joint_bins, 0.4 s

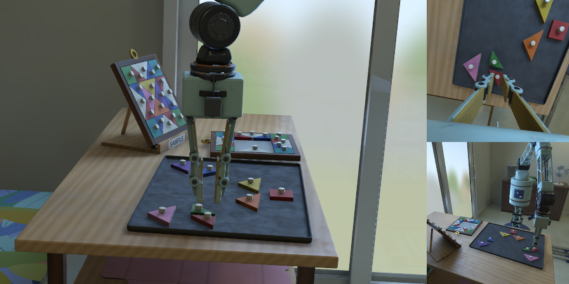R joints -17 64 76 -1 40 103, 922 277 835, -1 -1 -100, -100 -8 1, 25. Torso joints 242. Camera 863 1669 1293, 4 -97 -25, -100 -5 4

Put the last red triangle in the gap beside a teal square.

128 128 128 130 127 125 36 128
